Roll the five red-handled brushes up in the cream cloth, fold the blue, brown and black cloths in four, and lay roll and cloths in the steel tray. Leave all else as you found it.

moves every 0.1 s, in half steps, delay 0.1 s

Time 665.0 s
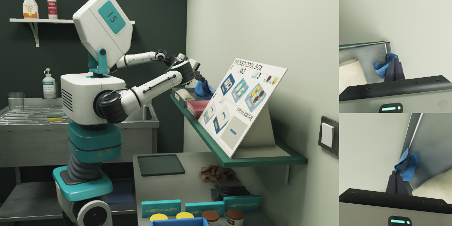C514 R549560698555536575452587493003e515536573 L548560719586549517548413506002e417542713

R481502498498500511500 L484502499498500511500
R485502499498500511500 L485502499498498511500
R489500498498500509500 L489500498500500508500
L496500499499500504500
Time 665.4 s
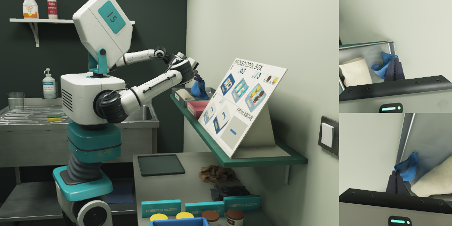C514 R546560698552541575446584493003e514535572 L545560719582555517554416507002e416541713

hold
hold
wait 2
R494490499 L494490501
R488480501502502498500 L488478502502500498500
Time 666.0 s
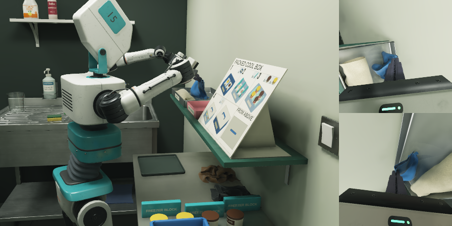C514 R545560698552541575445583492003e514535572 L544560719582556516555417508002e416540712

R484470501 L482468504
R480468502500500498500 L480468504500500498500
R482472500500500498500 L480474502500500498500
R482480500499500496500 L482480502
